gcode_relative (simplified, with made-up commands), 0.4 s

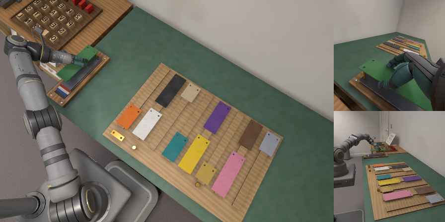R 457 400 945, 58 0 -82, 14 -98 10, 49, tips 13 8 105, 18 66 105, 3 74 106. Base. Camera 246 -166 1702, 30 17 -94, 59 -81 4

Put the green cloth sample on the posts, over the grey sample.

G91 G1 X0.5 Y1.0 Z-5.2 A0.0 B0.0 C0.0 S34.2
